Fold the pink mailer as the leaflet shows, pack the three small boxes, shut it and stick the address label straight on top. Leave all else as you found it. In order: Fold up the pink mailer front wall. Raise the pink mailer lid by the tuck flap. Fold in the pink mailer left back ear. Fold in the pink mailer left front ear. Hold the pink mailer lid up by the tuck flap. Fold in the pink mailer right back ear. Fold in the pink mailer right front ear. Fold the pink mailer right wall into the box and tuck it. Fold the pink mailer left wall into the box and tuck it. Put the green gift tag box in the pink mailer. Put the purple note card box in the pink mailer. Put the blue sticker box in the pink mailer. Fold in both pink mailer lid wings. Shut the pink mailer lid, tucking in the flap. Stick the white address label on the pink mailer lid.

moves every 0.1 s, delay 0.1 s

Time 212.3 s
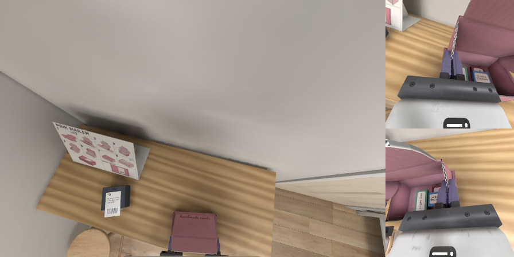C569 R528712199506539592600501493003e581635145 L480714200505510599600499496002e458632140 E500569

R500500500500501500540
R500500500499500500540
R500500500499500500540
R500500500500500500540
R500500500500500500540
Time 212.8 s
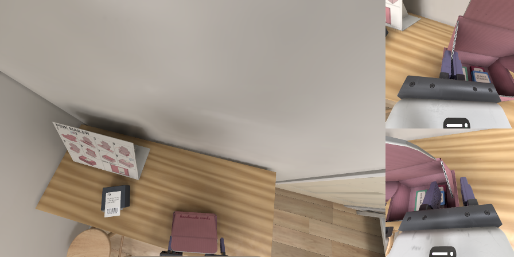C569 R528712199507539592600501493048e581635145 L480714200505511599600499495002e458632139 E500569

R501500500500500500540 L500500500
hold
R500500500
hold
hold
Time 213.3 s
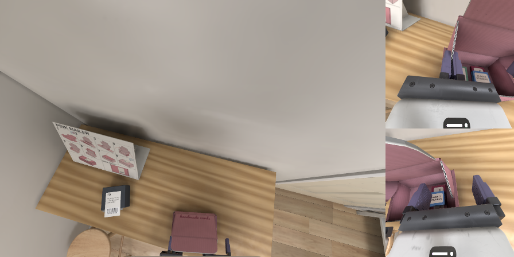C569 R528713199506539592600501493092e581635145 L480714200505511599600499495002e458632139 E500569

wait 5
R500498497
R500492484500498499500
R502487470498495498500
R512483470491487494500
R522481478484479489500
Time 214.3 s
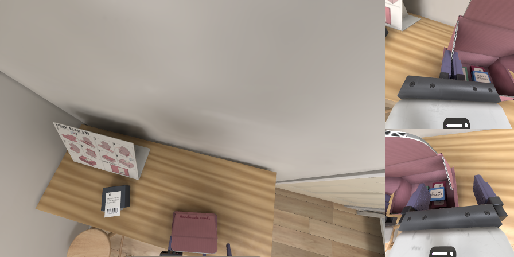C569 R528709192504540591600499496092e583632142 L480714200505511599600499495002e458632139 E500569

R527480487481474486500
R525479493480472486500e563468512
R517477500480472487500e565482534
R511475506480472486500e559494549
R502473510480473486500e545503553
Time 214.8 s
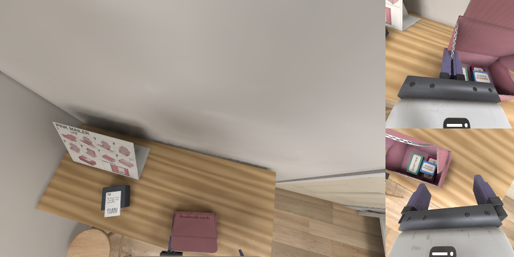C569 R540698186479571568588484544092e614616145 L480714200505511599600499496002e458632139 E500569

R497473513480474487500e529508547
R491472516480473487500e514514539
R487471518480472486500e499525533
R479477520480472486500e478542530
R469486522479473487500e455558531
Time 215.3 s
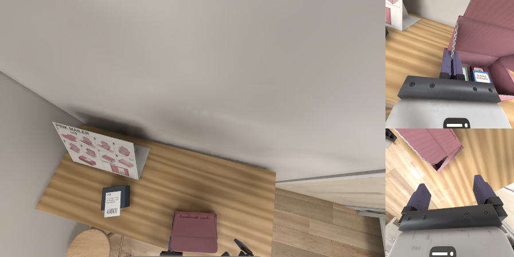C569 R538683193477594525551490585092e628622168 L480714200505511599600499496002e458631139 E500569

R459498522482477489500e438562530
R454508522486481491500e431555530
R453515520489484492500
R457518518490487493500
R471523511493492495500
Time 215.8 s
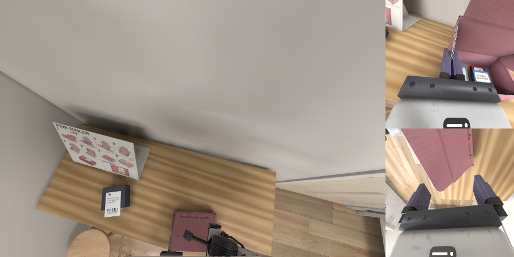C569 R518683205494599489513512598092e598650185 L480714200504511599600499496002e458631139 E500569

R487528503497497498500
R498527494496499500500
R500523490493500501500
R500520489491501501500
R500520491490501501500
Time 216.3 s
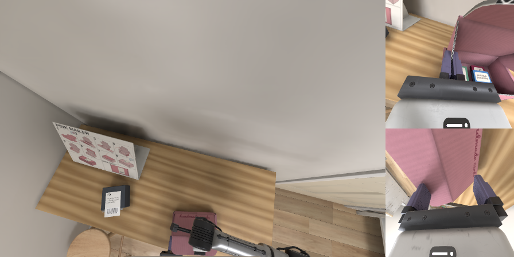C569 R509695205499597477505523597092e587654189 L480714201504511599600499496002e458632139 E500569

R500521494490500500500
R500523497490500500500
R500523501491500501500
R501522504491500501500
R501516504494500500500
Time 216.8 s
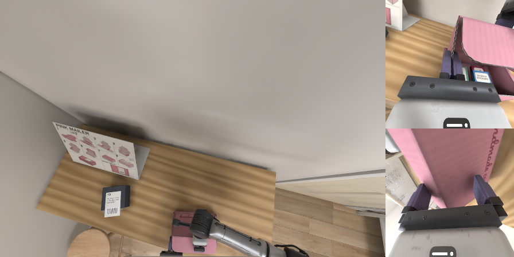C569 R509706203497591458505542591092e585655190 L480715200505511599600499495002e458632140 E500569

hold
hold
hold
L500499500500500500513
hold
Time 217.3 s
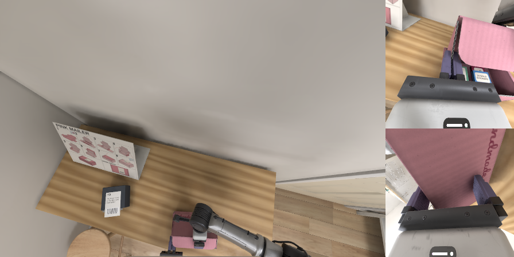C569 R509710204497588453505547588093e584656192 L480715200505511599600499495002e458632140 E500569

hold
hold
hold
hold
L500500498
L497499487499502501500
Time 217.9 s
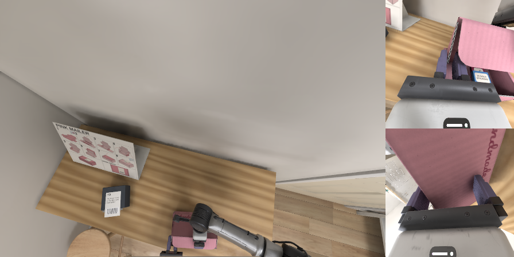C569 R509710204497588453505547588093e584656192 L480714201505511599600499495015e458632139 E500569

L493497475497505502500
L482496478490512506500
L473495494483519510500
L468495506479523512500
L471496511478524512500
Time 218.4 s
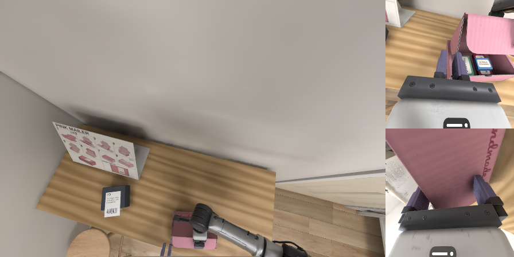C569 R509710204497588454505547588093e584656192 L475713193516522596598504483015e447623131 E500569

L479500518478524512500
L487504525478524512500
L495507532478524512500
L499509536478524512500
L501510537478524512500e429531582
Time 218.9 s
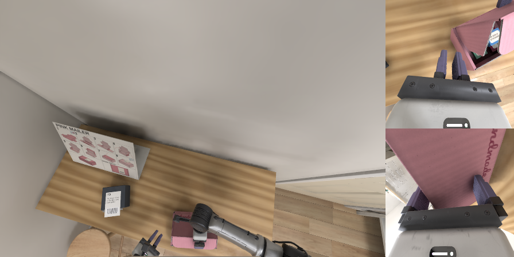C569 R509710204497589454505547588093e584656192 L464713205545566560576508435015e411620136 E500569

L500511536477524513500e449531587
L501511535477524513500e472530583
L503511535477524512500e489530581
L507513533477524511500
L513515529478524511500
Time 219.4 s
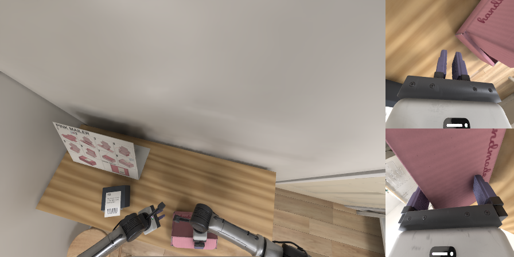C569 R510710204497589454505547588093e584656192 L464719224541591508541489409015e388636179 E500569

L525518520478524511500
L535522510478523511500
L542524503479522511500
L543525501481521511500
L536519496485516508500
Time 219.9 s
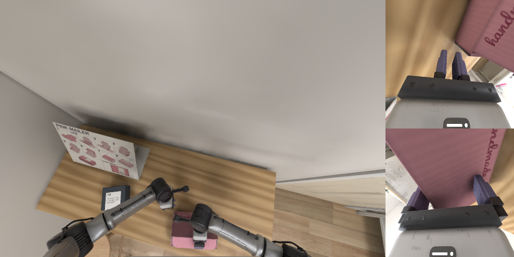C569 R509710204497588453505547588093e584656192 L478729233514590458506457410015e410653211 E500569

L525512490490511505500
L513507484495506503500
L509504482
L504502486
L502500494
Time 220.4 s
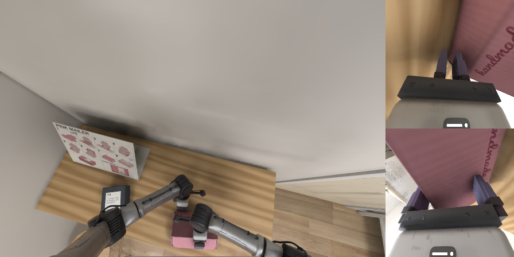C569 R510710204497588453505547588093e584656192 L490736227496582443495443418015e430657219 E500569

hold
hold
R500504498503500500485
R500507497507500499500
R499510496513500499500
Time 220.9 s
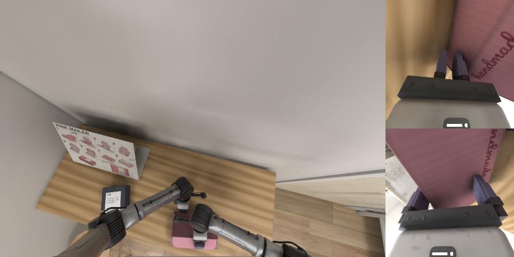C569 R510710204497589455505545589093e585655192 L491736226497582443495443418015e430657218 E500569

R500512495517500499500
R500514493520500499500
R500515494521500499500
R500516494521500499500
R501516495521500499500
